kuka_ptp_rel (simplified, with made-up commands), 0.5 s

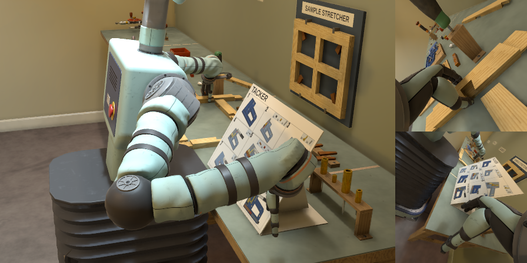R joints -41 61 51 126 145 -101 -34, 221 -420 141, 0 0 -100, 34 94 -1, 81, tips 13 -10 103, 18 89 104, 3 90 105. L joints 39 68 -23 39 59 -76 94, 451 753 19, 0 1 -100, 0 -100 -1, 34, tips 13 -16 104, 17 -62 105, 4 -63 105. Torso joints 211. Base. Camera -181 -1213 693, 26 89 -37, 96 -28 0

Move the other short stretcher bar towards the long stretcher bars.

R: PTP_REL {A1 0.04, A2 0.05, A3 -0.04, A4 -0.01, A5 -0.03, A6 0.03, A7 0.03}
L: PTP_REL {A1 -0.56, A2 4.23, A3 3.04, A4 5.81, A5 4.33, A6 -7.77, A7 1.37}
L: GRIP(19.7)
